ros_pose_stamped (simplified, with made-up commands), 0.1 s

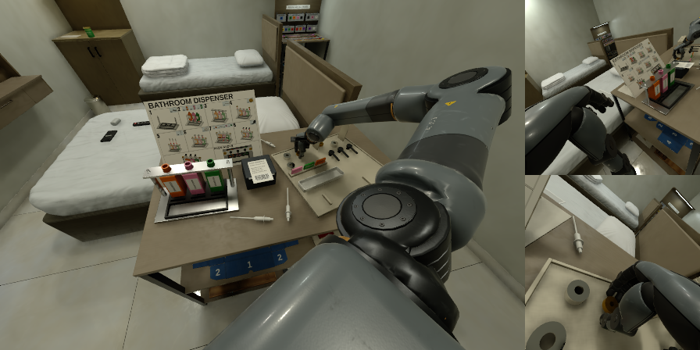R 499 -570 26, 0 1 -100, 84 -55 -1, 29, tips 17 24 124, 26 69 125, 6 69 124, -13 40 67. L 617 356 304, -16 -30 -94, -68 72 -11, 96, tips 17 13 122, 29 -106 123, 6 -107 125, -18 -107 121. Base. Head -38 48. Camera 112 -48 564, 53 -41 -74, -62 -79 0
right_pose: {position: {x: 0.4995, y: -0.5697, z: 0.0258}, orientation: {x: -0.880, y: -0.474, z: -0.001, w: 0.003}}
right_gripper: {position: 0.0291}
right_thumb: {thumb_x: 0.0169, thumb_y: 0.0238, thumb_z: 0.1236}
right_index: {index_x: 0.0256, index_y: 0.0693, index_z: 0.1247}
right_middle: {middle_x: 0.0056, middle_y: 0.0695, middle_z: 0.1244}
right_ring: {ring_x: -0.0131, ring_y: 0.0403, ring_z: 0.0670}
left_pose: {position: {x: 0.6171, y: 0.3556, z: 0.3037}, orientation: {x: 0.355, y: -0.919, z: 0.113, w: 0.131}}
left_gripper: {position: 0.0960}
left_thumb: {thumb_x: 0.0169, thumb_y: 0.0127, thumb_z: 0.1219}
left_index: {index_x: 0.0291, index_y: -0.1060, index_z: 0.1235}
left_middle: {middle_x: 0.0056, middle_y: -0.1069, middle_z: 0.1246}
left_ring: {ring_x: -0.0180, ring_y: -0.1070, ring_z: 0.1210}
base: {forward: 0.0000, left: 0.0000, turn_left: 0.000}
head: {pan: -0.662, tilt: 0.837}

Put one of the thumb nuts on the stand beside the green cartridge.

right_pose: {position: {x: 0.4995, y: -0.5698, z: 0.0258}, orientation: {x: -0.880, y: -0.474, z: -0.001, w: 0.003}}
right_gripper: {position: 0.0214}
right_thumb: {thumb_x: 0.0169, thumb_y: 0.0278, thumb_z: 0.1236}
right_index: {index_x: 0.0256, index_y: 0.0643, index_z: 0.1247}
right_middle: {middle_x: 0.0056, middle_y: 0.0644, middle_z: 0.1244}
right_ring: {ring_x: -0.0131, ring_y: 0.0401, ring_z: 0.0668}
left_pose: {position: {x: 0.6171, y: 0.3555, z: 0.3037}, orientation: {x: 0.355, y: -0.919, z: 0.113, w: 0.131}}
left_thumb: {thumb_x: 0.0168, thumb_y: 0.0126, thumb_z: 0.1220}
